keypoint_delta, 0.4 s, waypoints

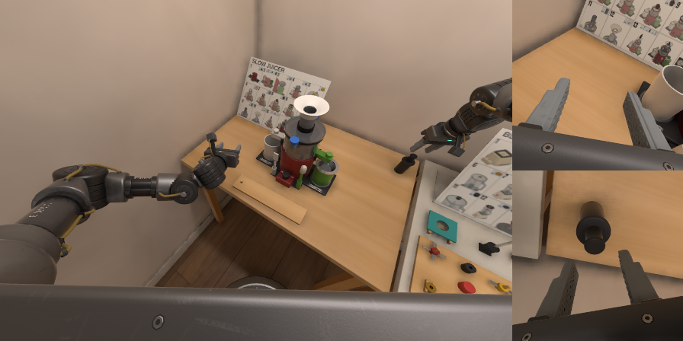R 637 525 494, 2 97 26, -100 -1 9, 46. L -101 522 504, 17 40 90, 98 -1 -18, 60. Base. Head 1 53. Camera 669, 0 80 60, 100 0 0

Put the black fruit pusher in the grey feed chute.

R501535501501500501501501501 L500500499 B500500500
